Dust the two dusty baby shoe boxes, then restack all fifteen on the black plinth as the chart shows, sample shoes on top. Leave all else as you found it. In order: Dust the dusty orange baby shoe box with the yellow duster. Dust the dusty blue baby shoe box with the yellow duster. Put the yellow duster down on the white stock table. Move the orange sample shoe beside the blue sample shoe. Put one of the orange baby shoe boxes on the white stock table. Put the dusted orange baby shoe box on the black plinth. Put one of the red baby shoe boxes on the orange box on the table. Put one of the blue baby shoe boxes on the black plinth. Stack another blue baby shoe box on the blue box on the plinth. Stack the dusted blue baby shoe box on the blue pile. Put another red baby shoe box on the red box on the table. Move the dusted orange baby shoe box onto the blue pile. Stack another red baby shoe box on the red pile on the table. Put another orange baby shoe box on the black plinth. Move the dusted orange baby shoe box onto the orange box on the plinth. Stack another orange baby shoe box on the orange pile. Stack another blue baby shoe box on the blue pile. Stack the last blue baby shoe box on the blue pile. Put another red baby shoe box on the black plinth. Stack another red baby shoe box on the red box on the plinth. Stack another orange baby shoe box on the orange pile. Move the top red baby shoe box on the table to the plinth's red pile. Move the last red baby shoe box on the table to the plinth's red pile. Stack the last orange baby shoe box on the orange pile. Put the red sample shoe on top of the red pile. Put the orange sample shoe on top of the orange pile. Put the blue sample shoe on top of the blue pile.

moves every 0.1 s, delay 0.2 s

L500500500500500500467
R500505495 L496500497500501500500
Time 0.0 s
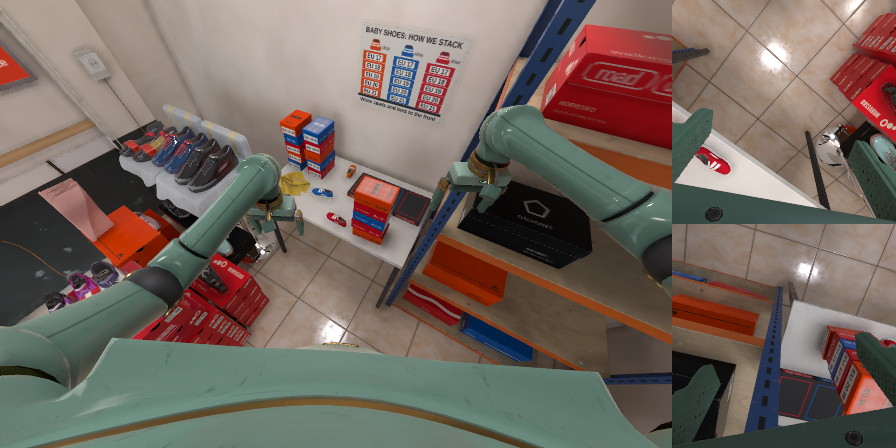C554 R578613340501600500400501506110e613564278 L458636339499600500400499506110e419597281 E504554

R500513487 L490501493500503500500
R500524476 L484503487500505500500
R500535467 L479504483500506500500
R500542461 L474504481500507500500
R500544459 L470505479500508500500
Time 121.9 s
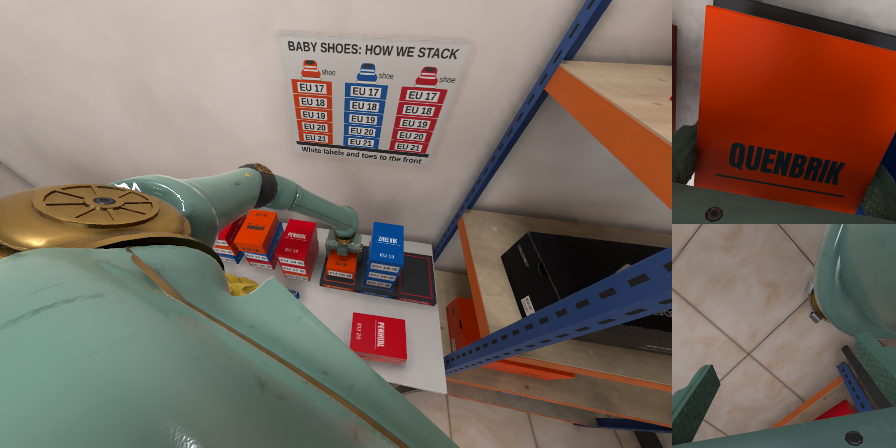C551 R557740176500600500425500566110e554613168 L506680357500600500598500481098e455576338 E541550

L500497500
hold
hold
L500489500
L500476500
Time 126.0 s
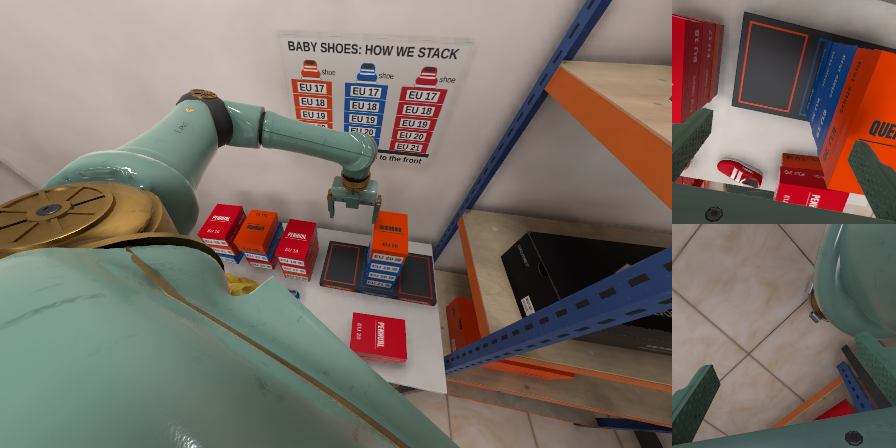C551 R557740176500600500425500566110e554613168 L505624356501600500598499481110e434548345 E541550

L446513509500499501500
L447514509
L447513509
L447513509
L447514509
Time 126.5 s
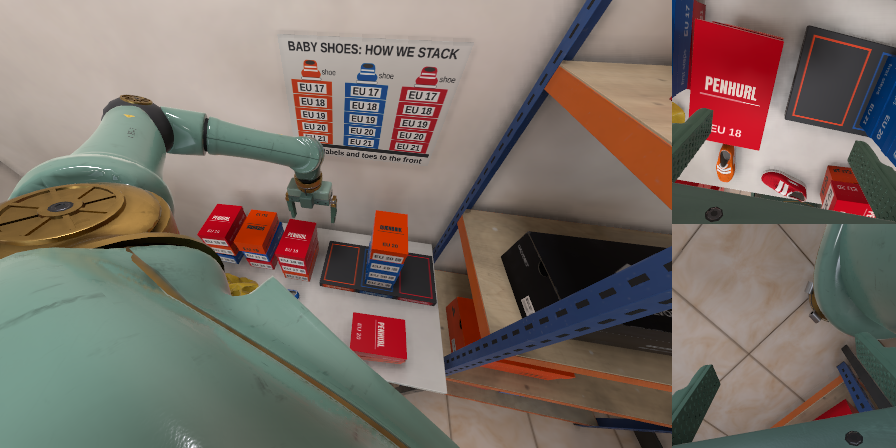C551 R557740176500600500425500566110e554613168 L476630361500600500598500482110e413546335 E541550

L447514509
L446513509
L447513509
L447513509
L447513509
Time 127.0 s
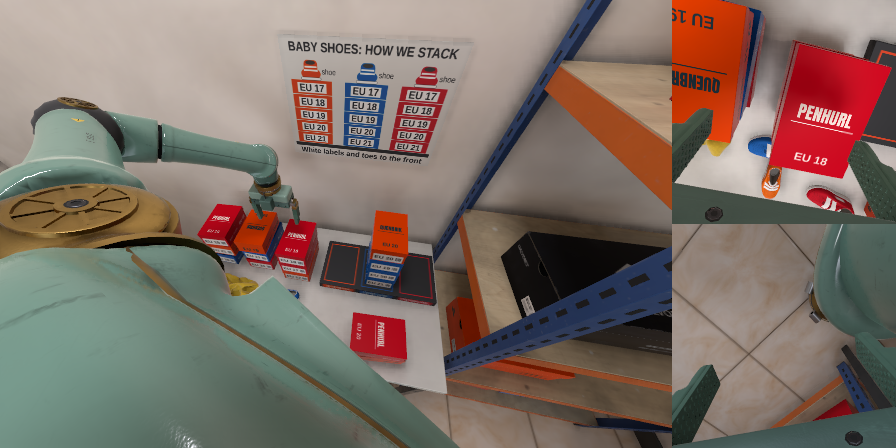C551 R557740176500600500425500566110e554613168 L447637366500600500598500482110e400543326 E541550

L448513509
L454512508501499500500
L465509506
L480504503
hold
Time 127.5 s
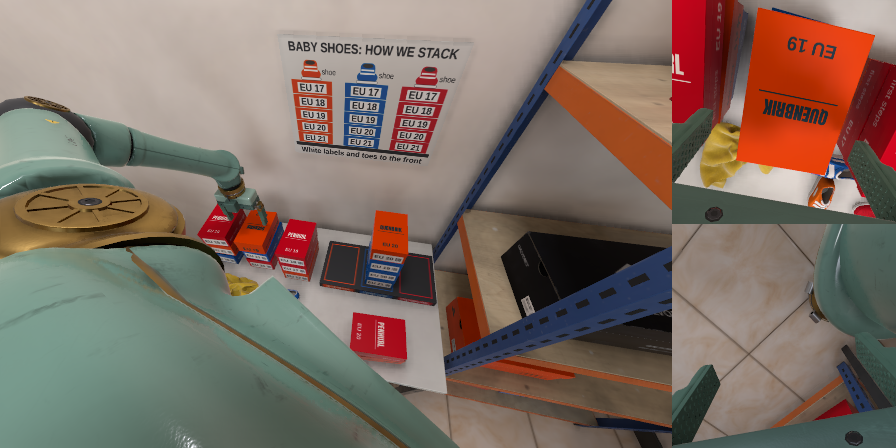C551 R558740176500600500425500566110e554613168 L420645370500600500598500483110e397541322 E541550

hold
hold
hold
hold
L501500500
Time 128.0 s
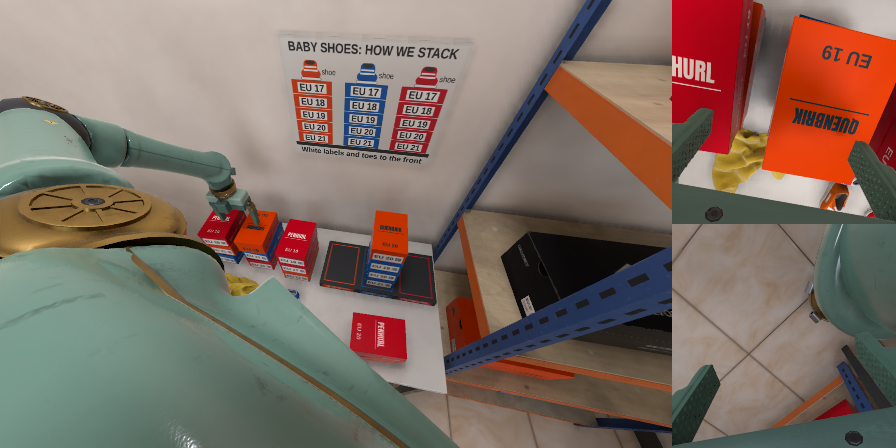C551 R557740176500600500425500566110e554613168 L418645371500600500598500483110e396541322 E541550

hold
hold
L500500499
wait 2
B499505500
B496512501
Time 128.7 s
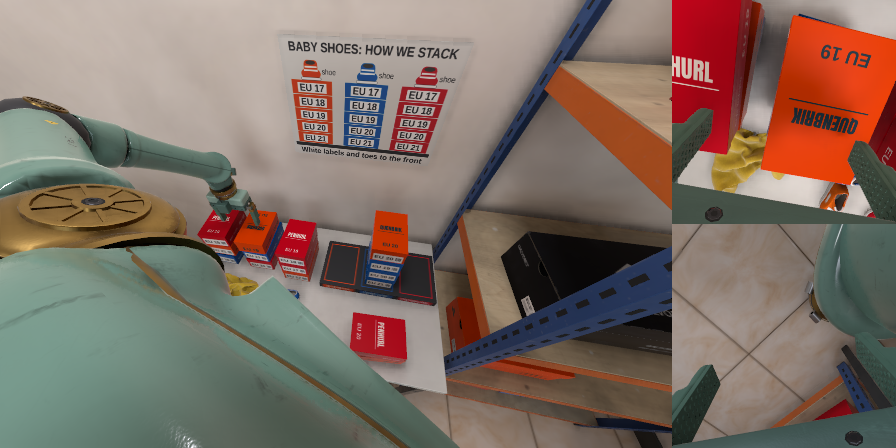C551 R557740176500600500425500566110e554613168 L418645371500600501598500483110e396541322 E541550

B493520501
B491527501
B490531501
B490532501
B490531501
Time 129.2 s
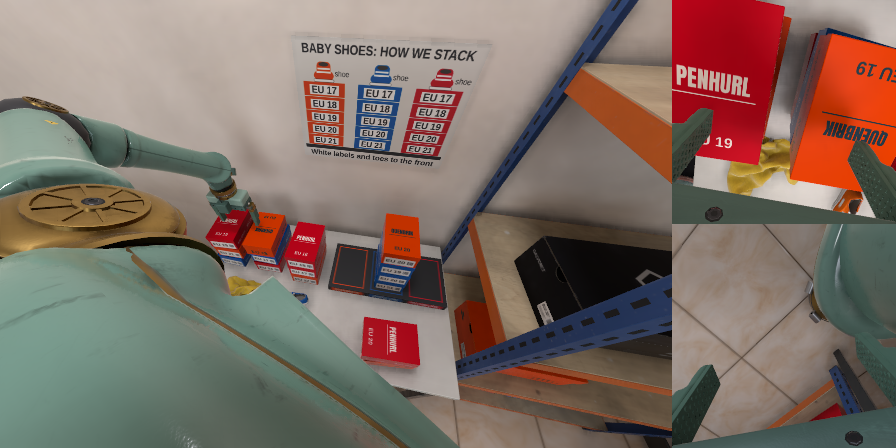C551 R558740176500600500425500566110e554613168 L419645371500600501598500483110e397541322 E541550

B491527501
B493520501
B496512501
hold
hold
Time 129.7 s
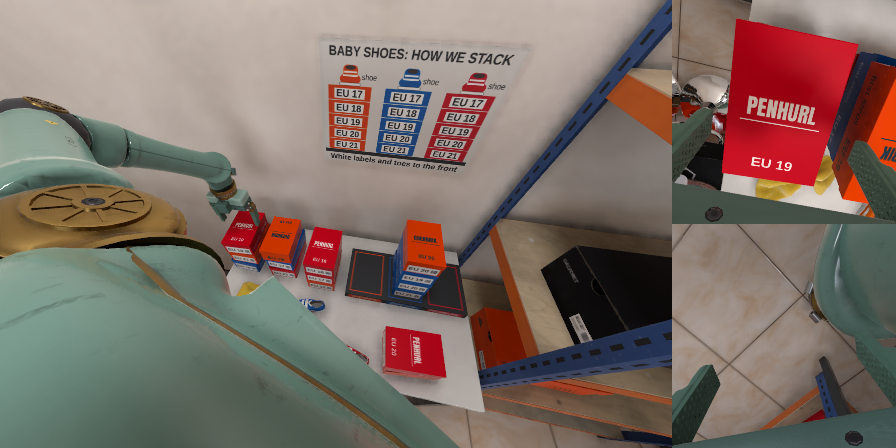C551 R558740176500600500425500566110e554613168 L419645370500600500598500483110e397541322 E541550

hold
hold
hold
hold
hold
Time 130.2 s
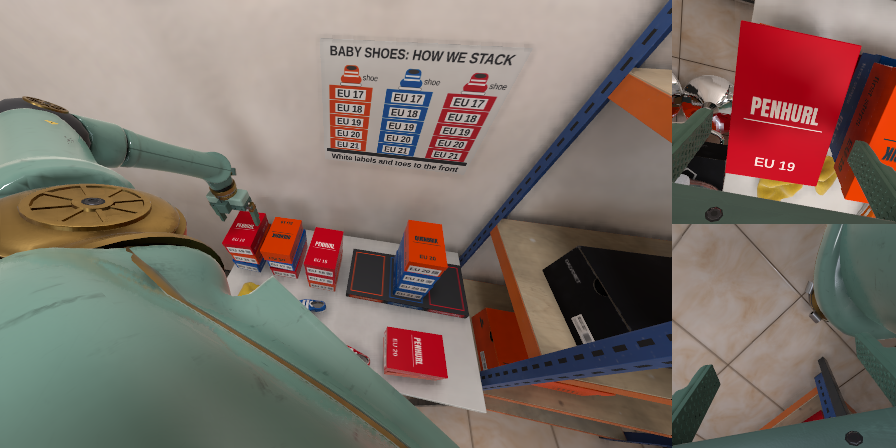C551 R558740176500600500425500566110e554613168 L419645371500600500598500483110e397541322 E541550

L500509500500499500500
L500521500500497500500
L500531499
L500534499500499500500
L500529499
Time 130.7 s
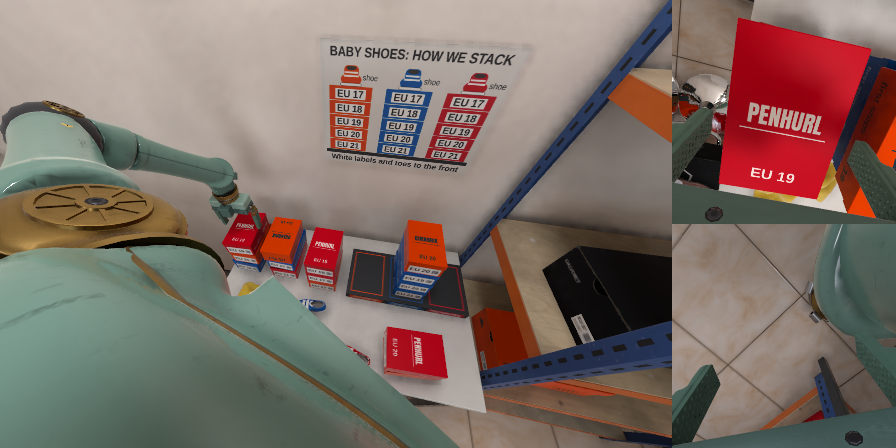C551 R557740176500600500425500566110e554613168 L419653371500600500599500485110e400545325 E541550

L500521500
L500513500
L500509500
L500506500
L499504500
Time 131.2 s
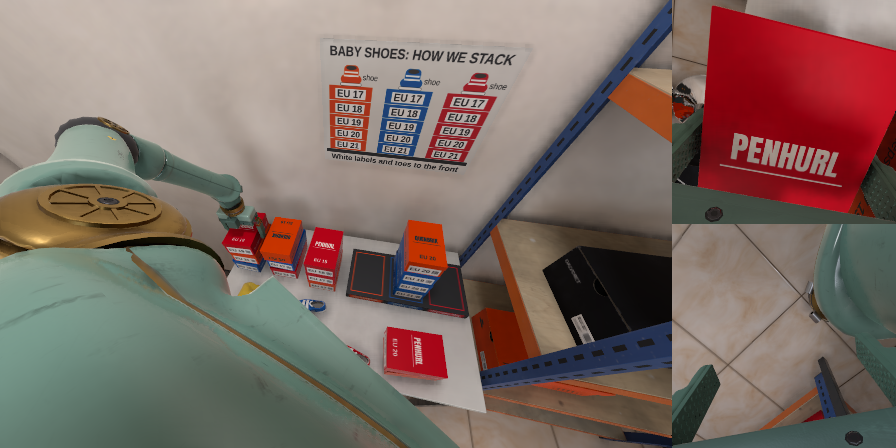C551 R557740176500600500425500566110e554613168 L419664370500600500599500485110e405551329 E541550

L500502500
hold
hold
L500499500500500500491
hold
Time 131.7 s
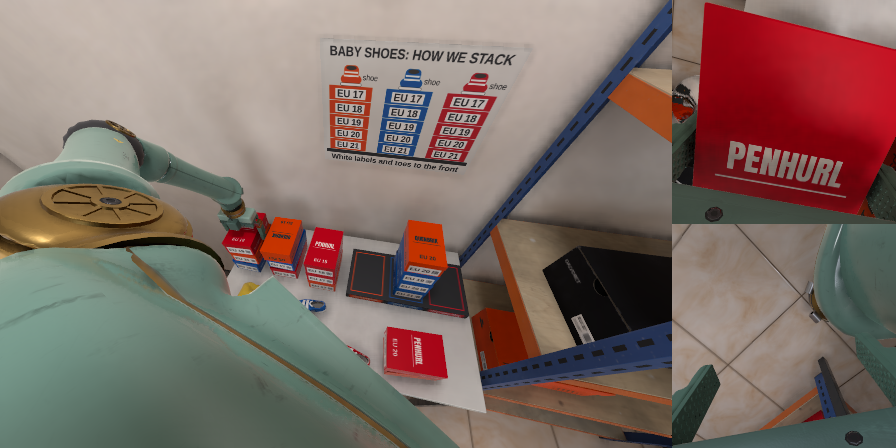C551 R557740176500600500425500566110e554613168 L419665371500600500599500485110e406552330 E541550

hold
L500500499500500500493
hold
hold
L500499500
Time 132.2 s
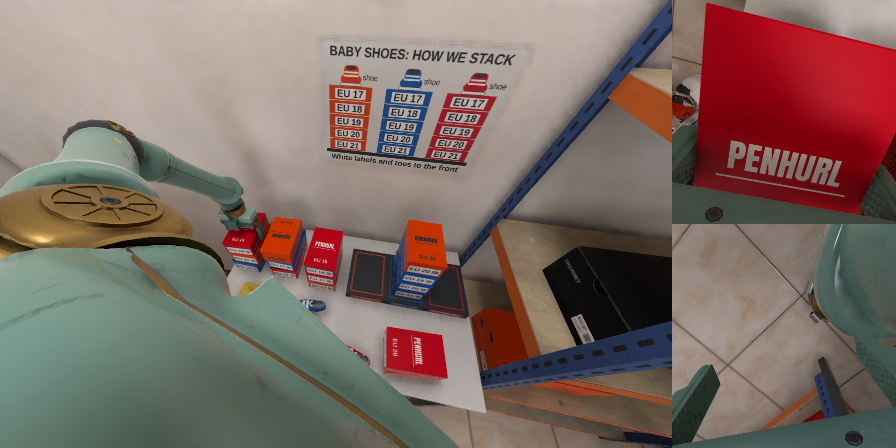C551 R557740176500600500425500566110e554613168 L419665370500600500599500486098e406552329 E541550

L500495500
L500490500
L500484500
L500481500
L500483500
L500487500
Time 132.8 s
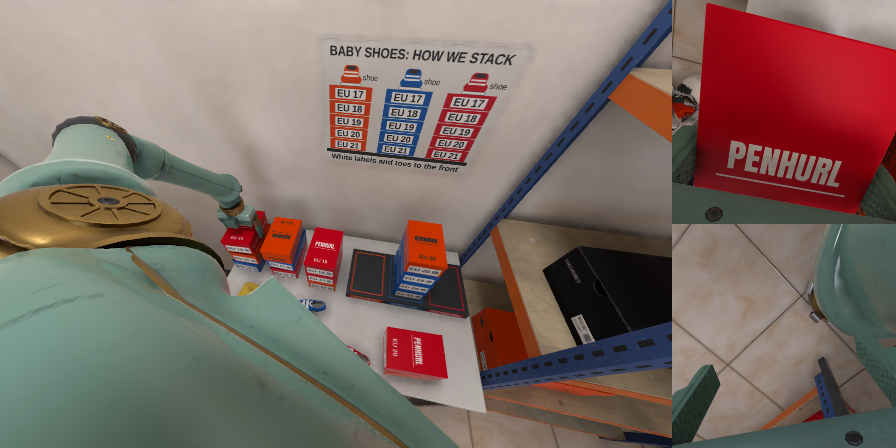C551 R557740176500600500425500566110e554613168 L419660370500600500599500485098e403548328 E541550

L500493500
L501497500
hold
hold
hold
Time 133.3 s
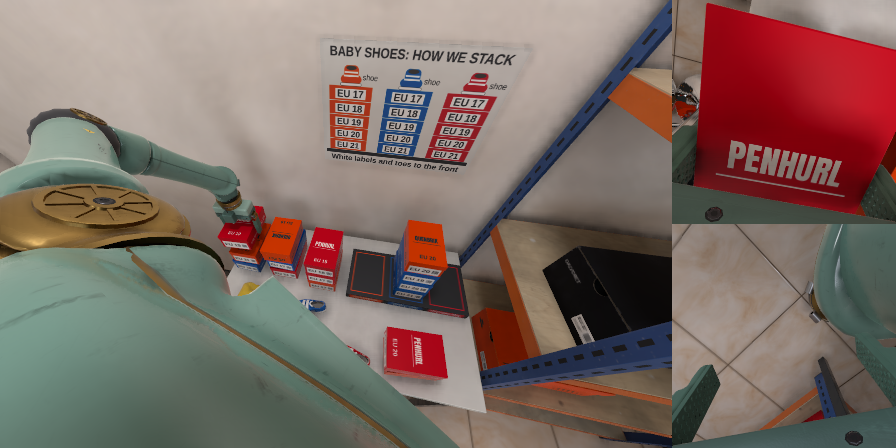C551 R557740176500600500425500566110e554613168 L419656370500600500599500486098e401546326 E541550

hold
L499499500
hold
L499499499
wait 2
L500499500
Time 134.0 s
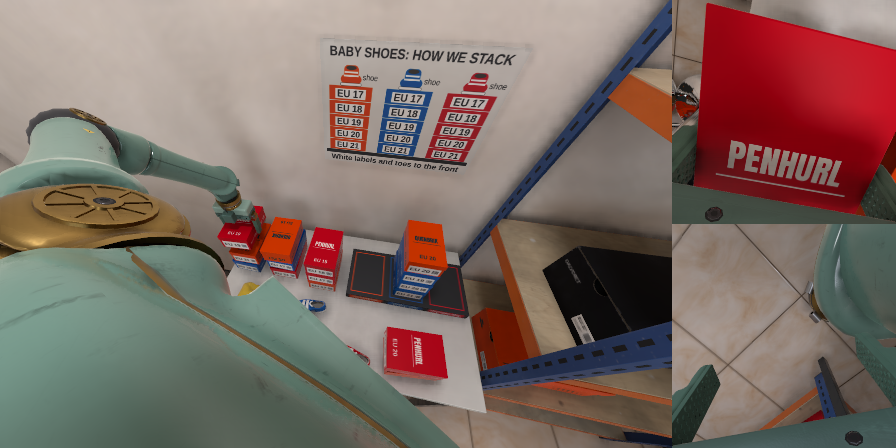C551 R557740176500600500425500566110e554613168 L418656370500600500599500486098e401546326 E541550

L501493500
L502481500
L510471497
L525467492
L539473488499501500500
L549485486
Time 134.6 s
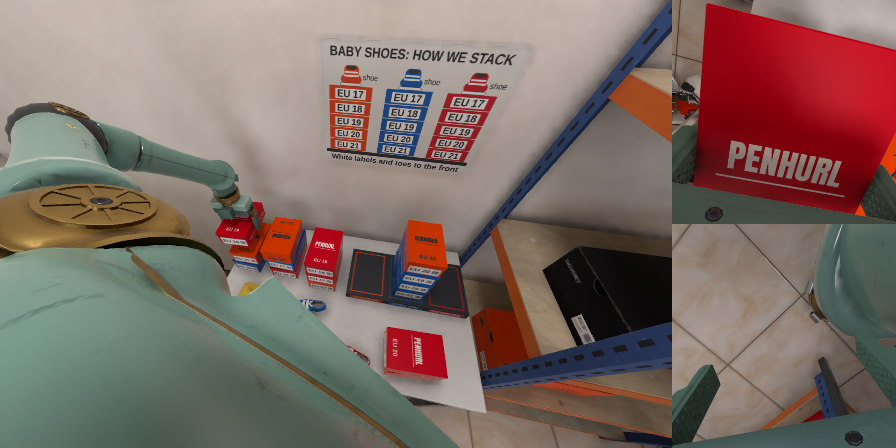C551 R558740176500600500425500566110e554613168 L421647370500600501599500486098e397542323 E541550

L554493485499501500500
L555496484500502499500
L555497483
L554497484499501500500
L555496484499501500500e524511519
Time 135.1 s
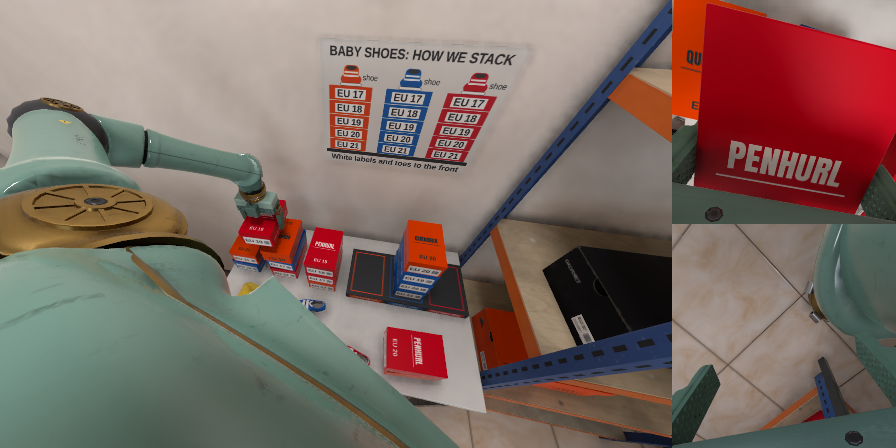C551 R557740176500600500425500566110e554613168 L448641362500600500599500483098e402545327 E541550

L555496484500502500500e529511520
L555497484e533512520
L554500483500501499500
L545507487500501499500
L531518491
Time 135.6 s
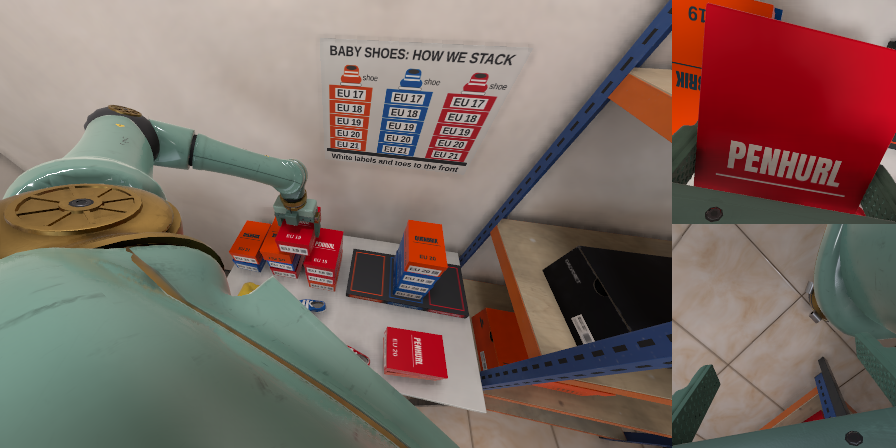C551 R557740176500600500425500566110e554613168 L477640354499600500598501481098e418552338 E541550

L517522494
L506518497
L501512499
L500507500500501500500
L500504500500500500512
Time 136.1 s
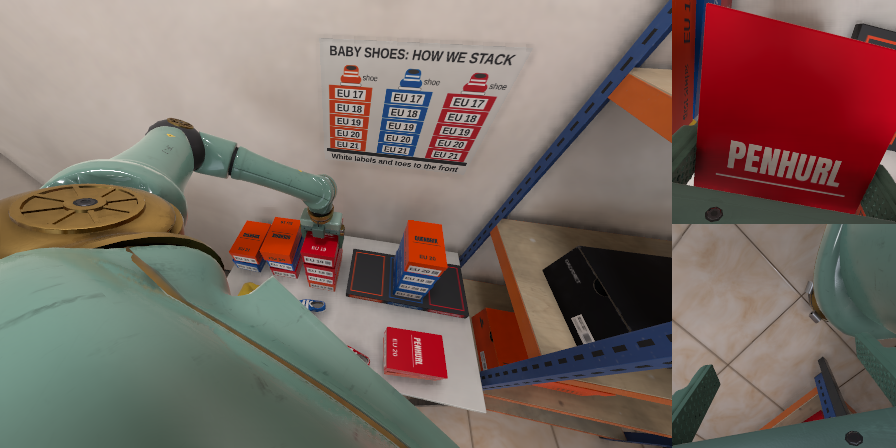C551 R557740176500600500425500566110e554613168 L489649350500600500598500481098e428558340 E541550

L499502500500500500500
hold
hold
hold
hold
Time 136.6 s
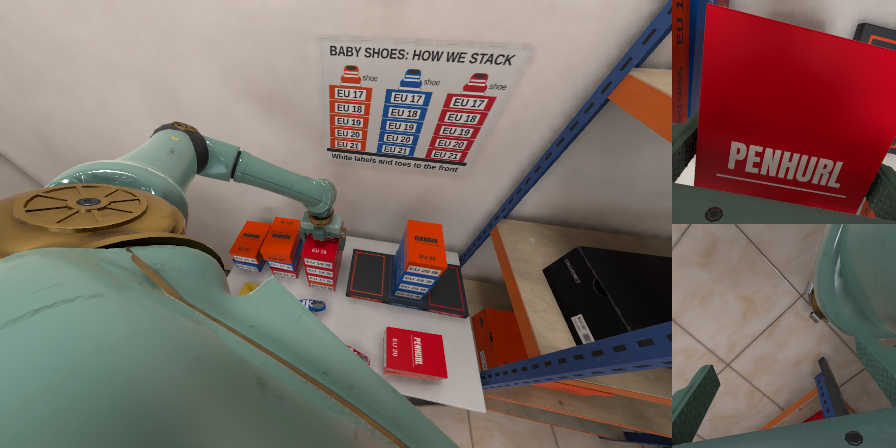C551 R557740176500600500425500566110e554613168 L489651350500600500598500480110e428559341 E541550

L500492500
L500482500
L499470500
L496462498
L484462494
L471470490
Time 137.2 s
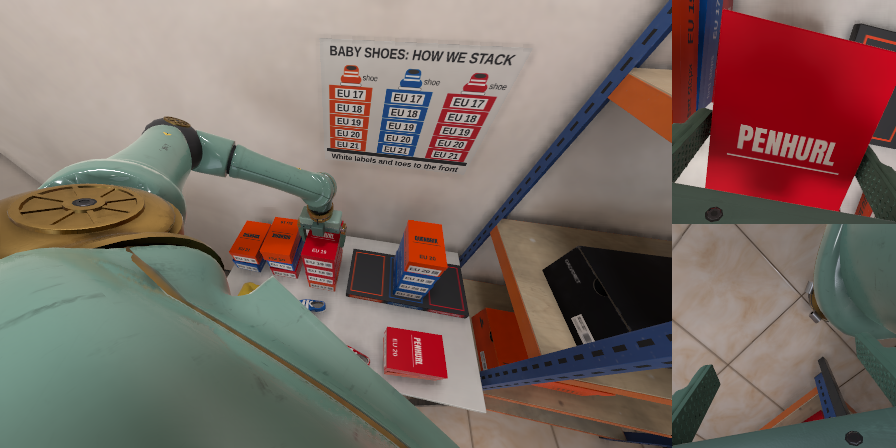C551 R557740176500600500425500566110e554613168 L488641350500600500598500480110e424553340 E541550

L459483489
L451493489
L448499492499499501500
L448501497
L449505503500499500500
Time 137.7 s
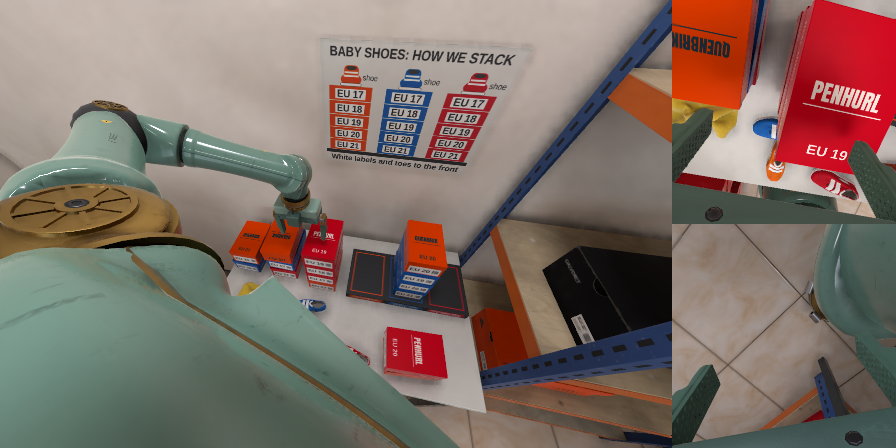C551 R557740176500600500425500566110e554613168 L467631345500600500598500481110e404544329 E541550

L450508508
L451513513
L454516518
L458518524e495500495
L460519528500499501500e499504500
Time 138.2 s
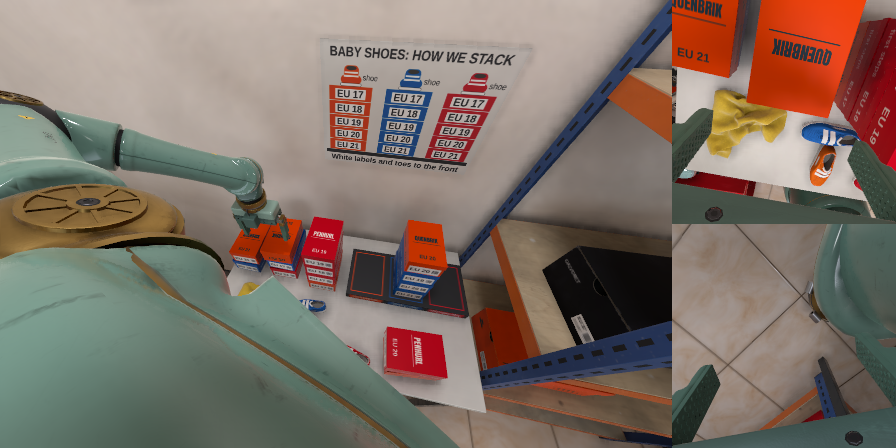C551 R557740176500600500425500566110e554613168 L443635349500600500598500481110e393538318 E541550

L463518532
L466519533
L471526531501500500500
L478532527
L487533517
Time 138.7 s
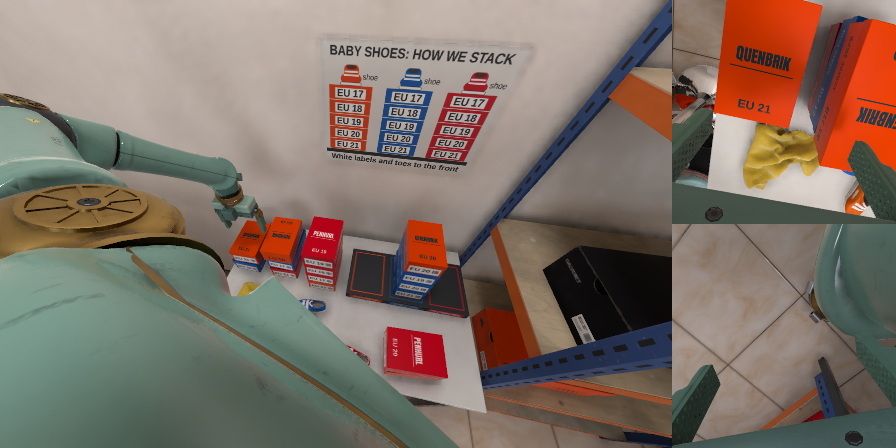C551 R557739176500600500425500566110e554613167 L423645365500600499598500482110e396541322 E541550

L495530507
L499518501
hold
hold
hold
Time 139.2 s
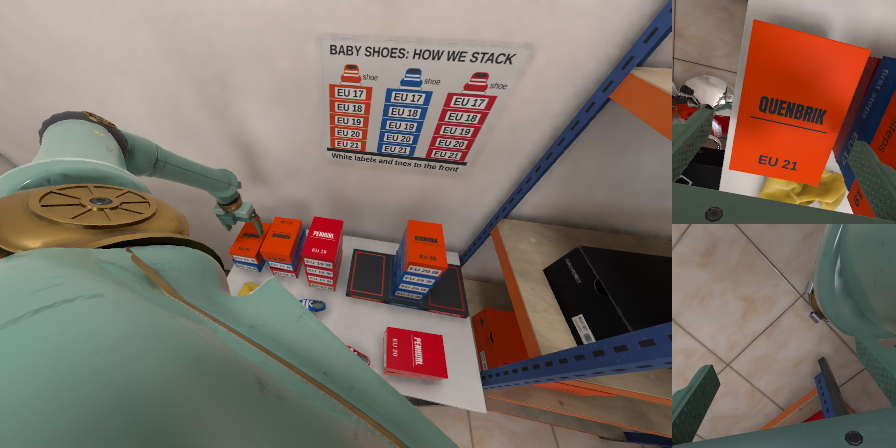C551 R557739176500600500425500566110e554613167 L418659371500600500598500482110e403548328 E541550

hold
hold
L503510499
L505521499e514511509
L504531499500501500500e520518512
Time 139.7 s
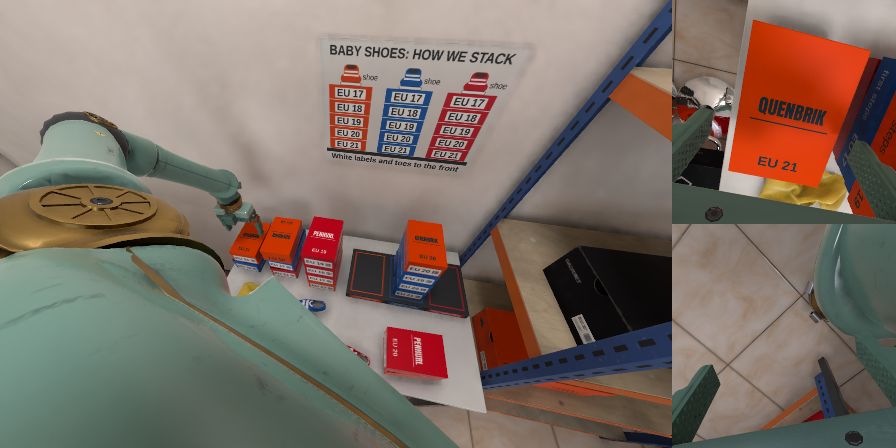C551 R557739176500600500425500566110e554613167 L418660371500600500598500482110e404549329 E541550

L503534500
L501529499
L500521499
L499514499
L500510500
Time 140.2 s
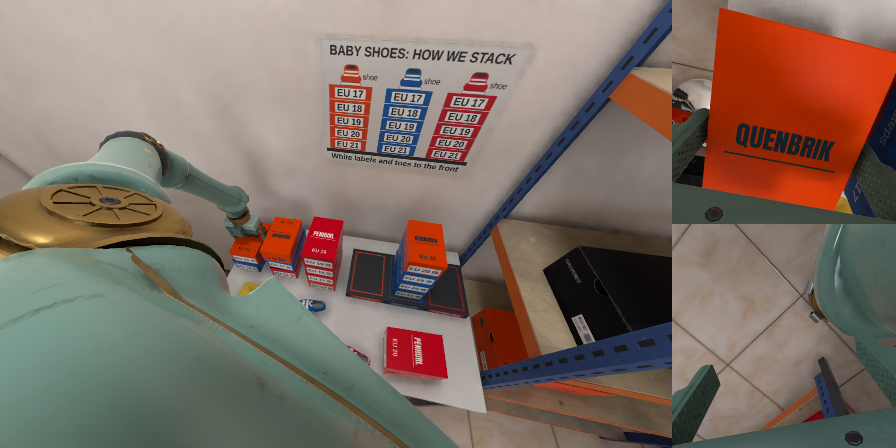C551 R557739176500600500425500566110e554613167 L420676370500600500598500481110e413560333 E541550

L500506500
L500504500
hold
hold
hold
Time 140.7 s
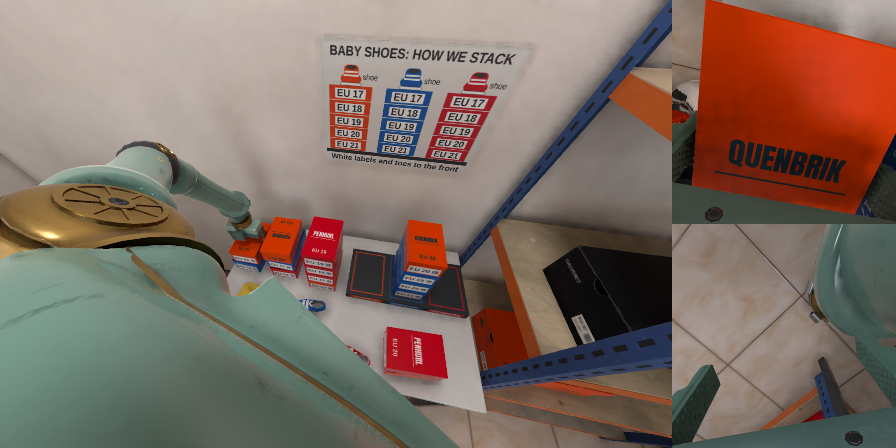C551 R557740176500600500425500566110e554613167 L420679370500600500598500481110e415563333 E541550

L500500500500500501491
hold
L500500500500500500493
hold
hold
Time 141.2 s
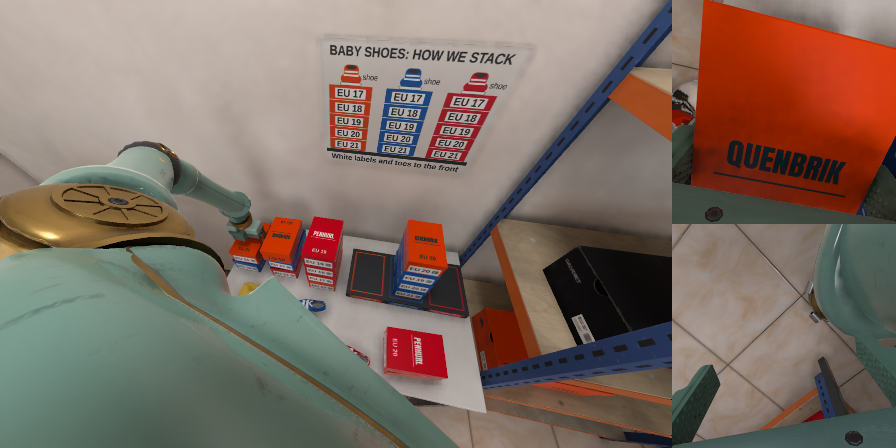C551 R557740176500600500425500566110e554613167 L420679370500600500598500481098e415563333 E541550

hold
L500497500
L500492500
L500487500
L500483500
L500482499
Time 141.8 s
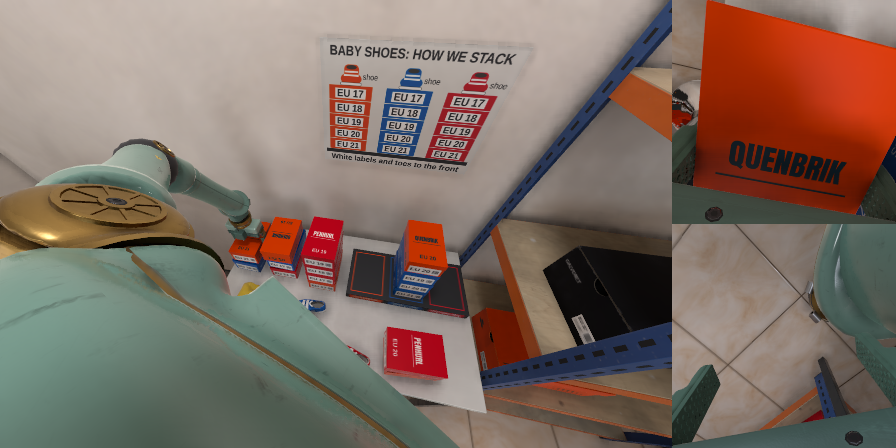C551 R557739176500600500425500566110e554613167 L420677370500600500598500482098e414560333 E541550

L500484500
L500489500
hold
L500498500
hold
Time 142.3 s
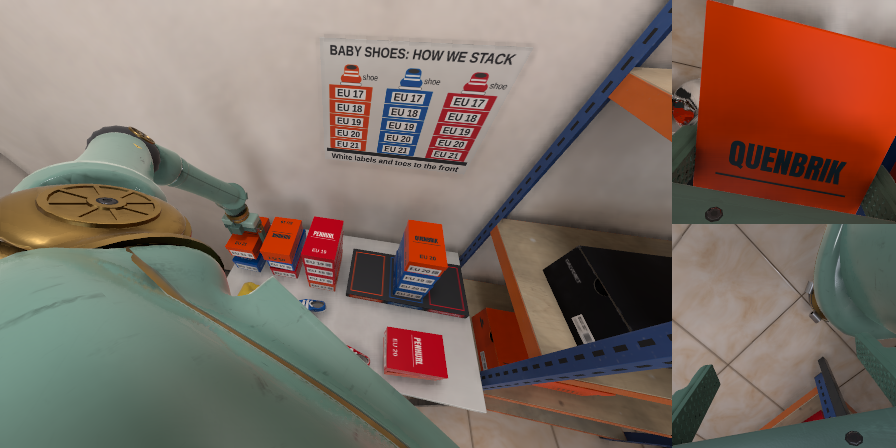C551 R557740176500600500425500566110e554613167 L420670370500600500598500481098e410555332 E541550

hold
L500488500
L500474500
L501460500
L502452499
L509449498
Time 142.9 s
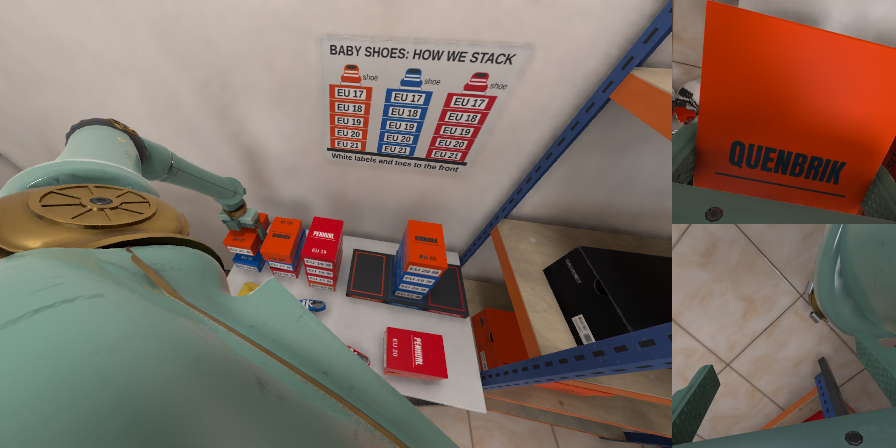C551 R557739176500600500425500566110e554613167 L420661370500600500598501481098e404549329 E541550

L519452495
L533461493
L543471491
L549477489
L551479488
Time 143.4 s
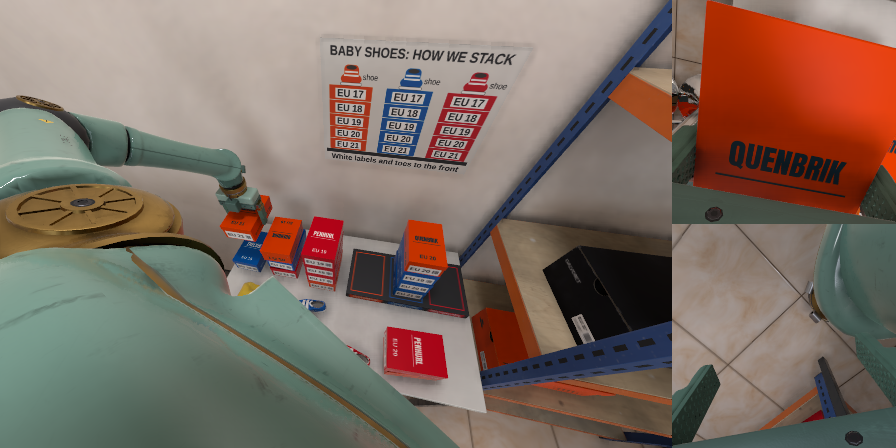C551 R557740176500600500425500566110e554613168 L432639368499600501598501482098e396541322 E541550

L550480488
L550481488
L551485489
L553490489e526507522
L554495488e532506524
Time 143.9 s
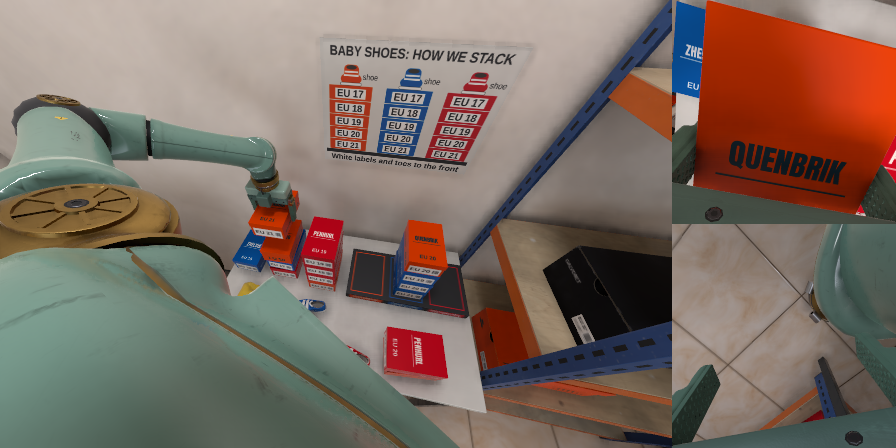C551 R557740176500600500425500566110e554613167 L462628361499600500598501482098e403543328 E541550

L553497488500501499500
L553499487
L553499488
L553499488
L553499488
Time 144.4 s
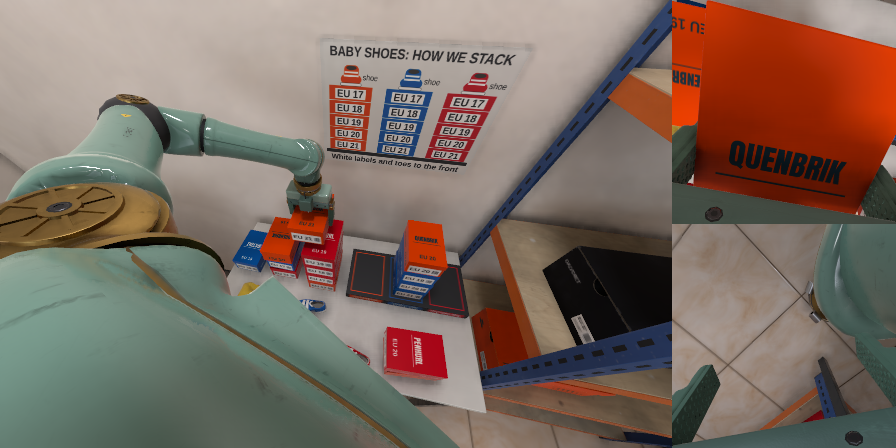C551 R557740176500600500425500566110e554613168 L490628355500600500598500481098e422548340 E541550

L553499488
L552499488
L552503488e550505507
L549511489e549508503
L535528492e538517498
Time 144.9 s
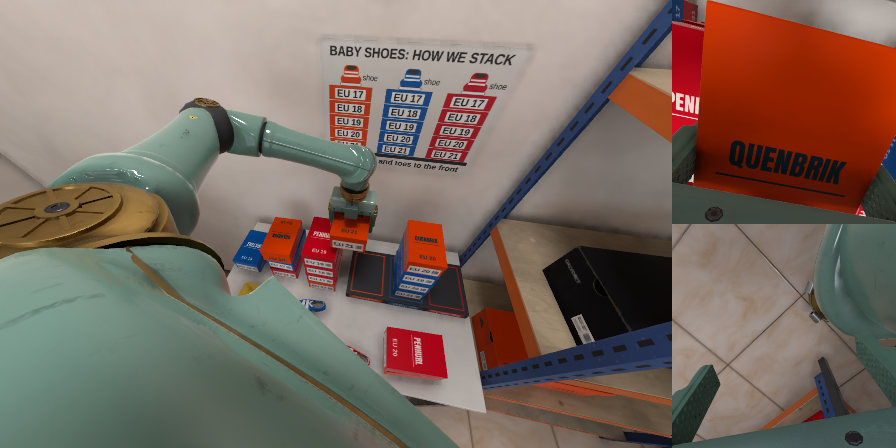C551 R557740176500600500425500566110e554613168 L516629349500600500598500481098e448551347 E541550

L520543495e527525494
L510551498
L506553499
L505554499
L505554499
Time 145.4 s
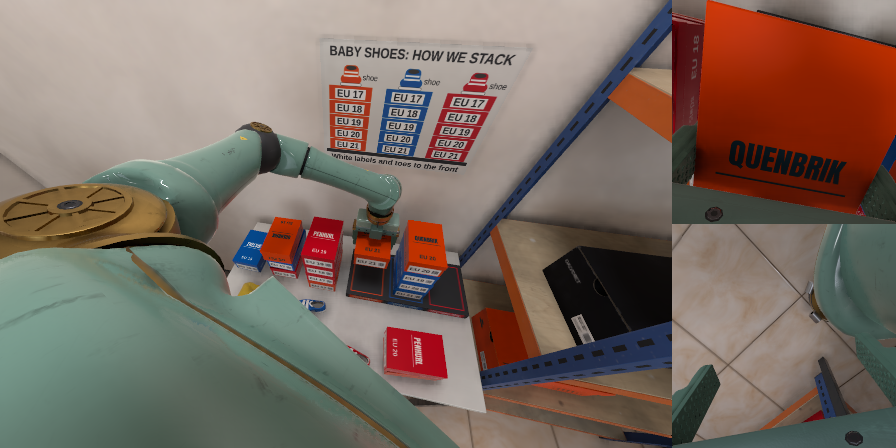C551 R557740176500600500425500566110e554613168 L528651347500600500598500481098e463564343 E541550

L504554499
L503552499
L501545500
L500534500
L499523501
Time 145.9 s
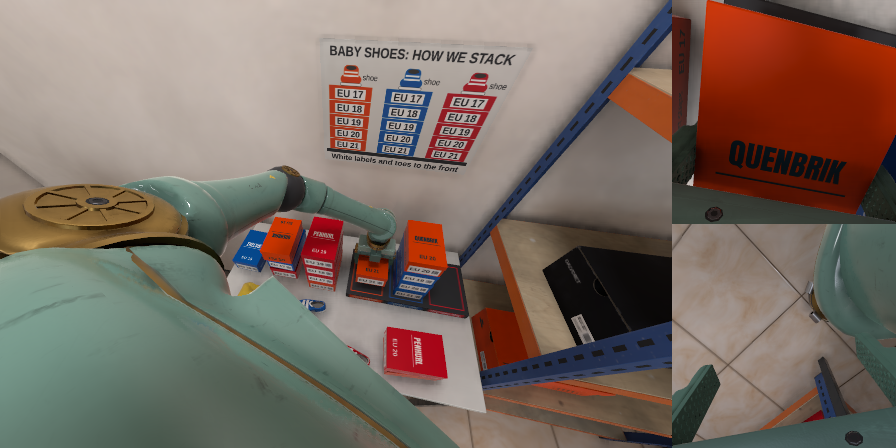C551 R557740176500600500425500566110e554613168 L530678346500600499598500481098e474581333 E541550

L498516501
L498510501
L499506501500500500512
hold
L499501500
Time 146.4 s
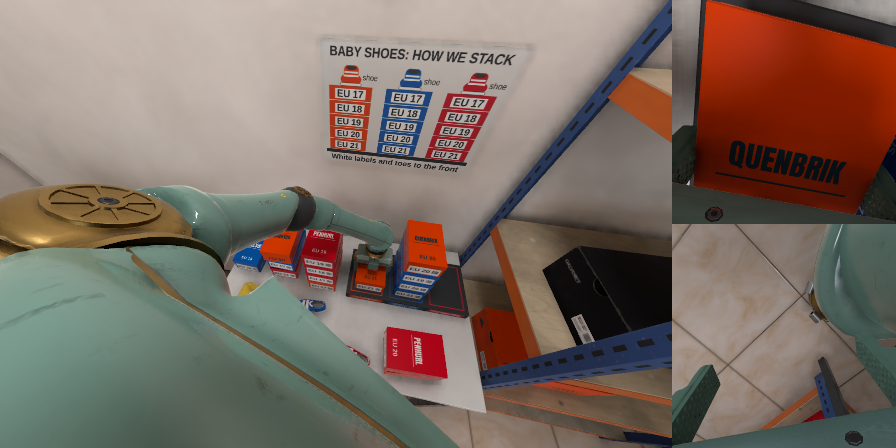C551 R557740176500600500425500566110e554613168 L530687346500600500598500481110e478586328 E541550

hold
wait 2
L500491500
L500481500e491486514
L499467500e486478521
L499456500e482473523
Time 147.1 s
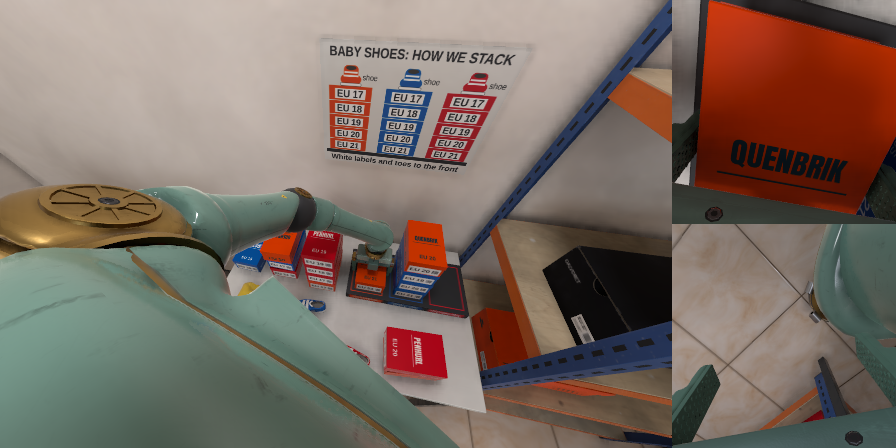C551 R557740176500600500425500566110e553613168 L530684346500600500598500481110e476583330 E541550

L499449500e482470522
L499446500
L500444500
L500444500
L500445500
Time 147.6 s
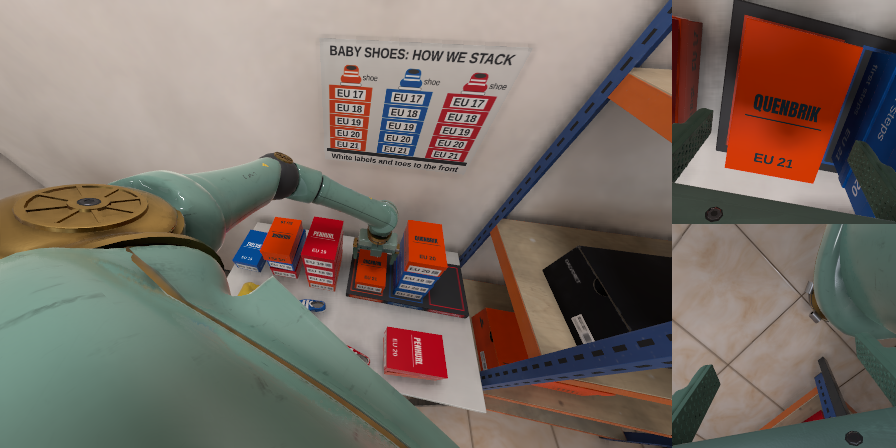C551 R557740176500600500425500566110e554613168 L530660346500600501598500481110e466568341 E541550

L501445500
L506446499
L514450497
L531464494
L546479491e545488494
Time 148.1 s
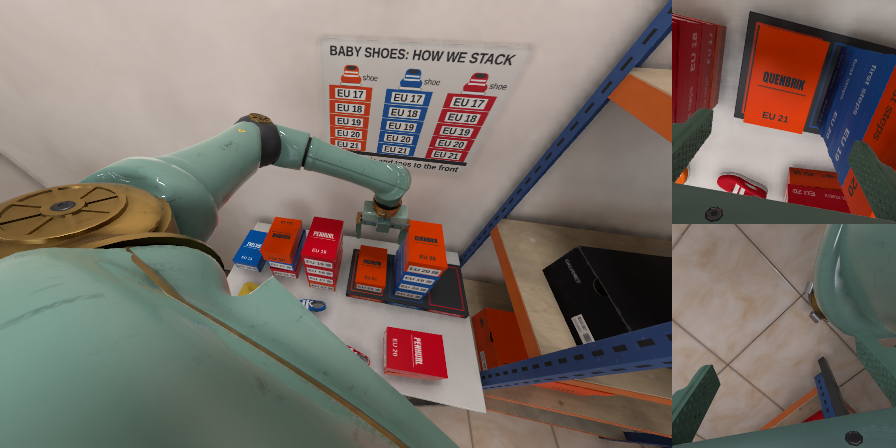C551 R557740176500600500425500566110e554613168 L532631346501600501598499481110e463553346 E541550

L554491489
L554496490
L545498491
L535499493
L520499496
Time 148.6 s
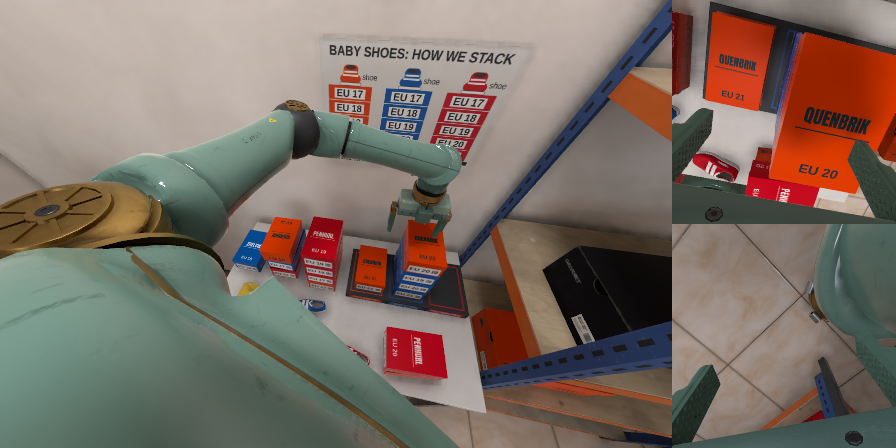C551 R557740176500600500425500566110e553613168 L556623342499600500598500481110e488551339 E541550

L507500498
hold
hold
hold
hold
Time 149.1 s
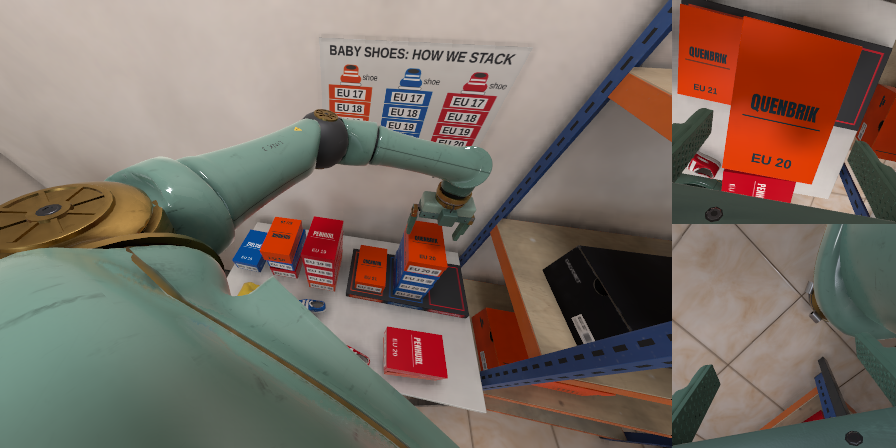C551 R557740176500600500425500566110e554613167 L563623340500600500598500481110e493552336 E541550

L499510500
L499521500500501500500
L500531500
L500535500
L500530500
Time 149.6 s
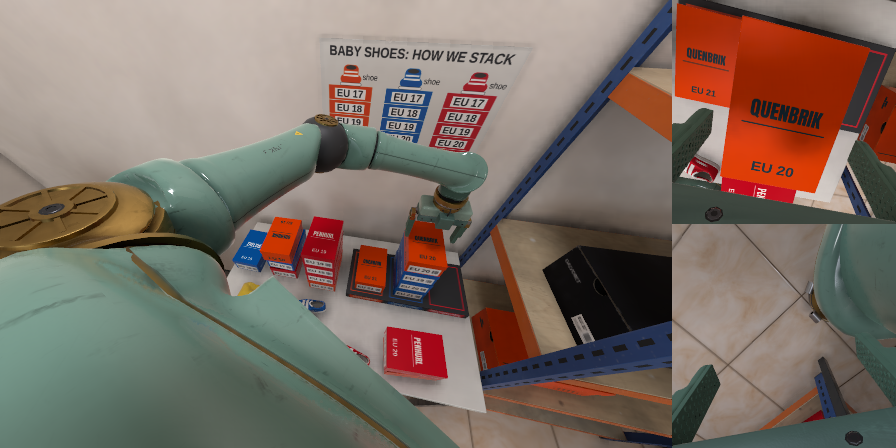C551 R557740176500600500425500566110e554613168 L563629340500600500598500480110e494557335 E541550

L500522500
L500514500
L500510499
L500506500
L500504500
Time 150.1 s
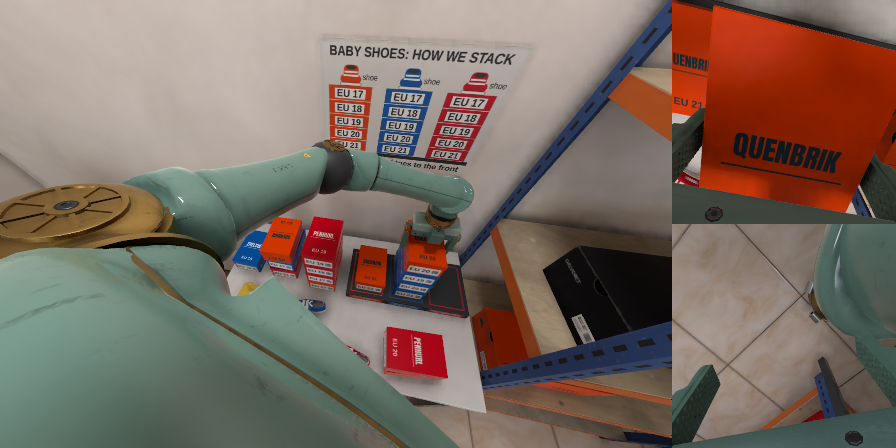C551 R557740176500600500425500566110e554613168 L563642340500600500598500480110e496563331 E541550

hold
hold
L499499500500500500491
hold
L500500500500500500491
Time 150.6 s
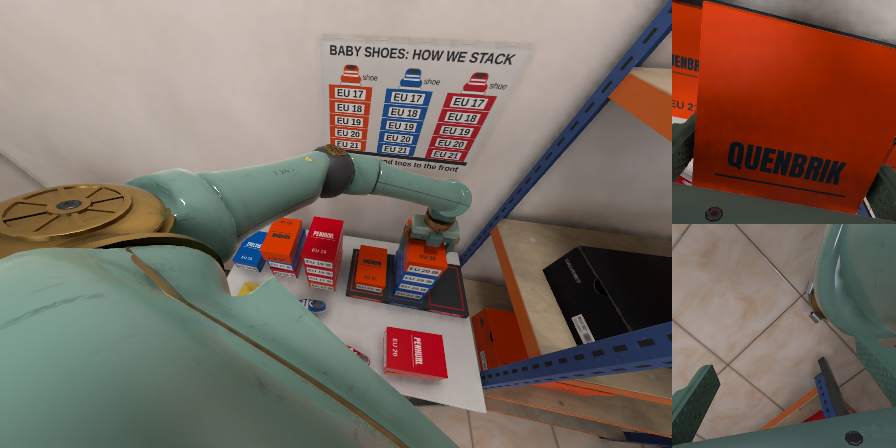C551 R557740176500600500425500566110e553613168 L563643340500600500598500480110e496564331 E541550

L500500500500500500493
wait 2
L500499500
L500495500
L500490500
L500484500
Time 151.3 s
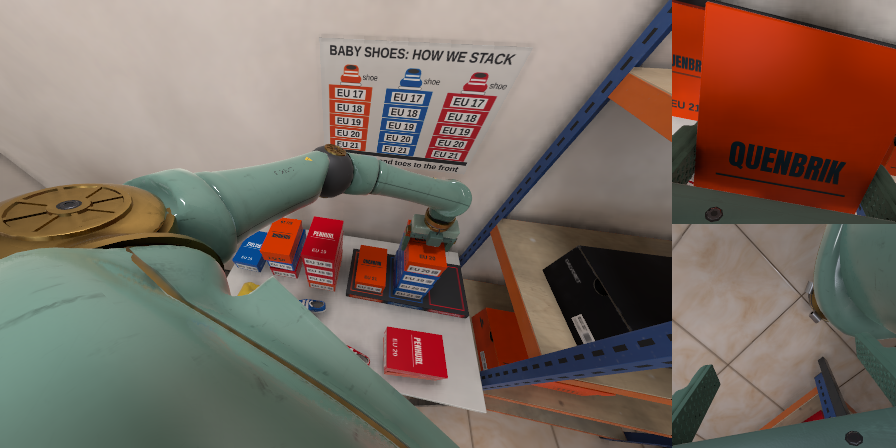C551 R557740176500600500425500566110e553613168 L563643340500600500598500480098e496564331 E541550

L500481499
L500483500e499487505
L499487500
L499492500
hold
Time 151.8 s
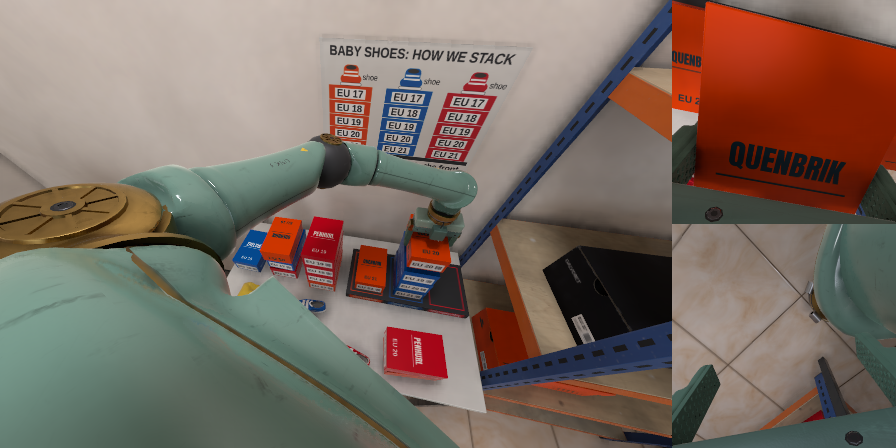C551 R557740176500600500425500566110e553613168 L563635340500600500598500480098e494558334 E541550

hold
L489500502
L475500504
L459500508
L449501510
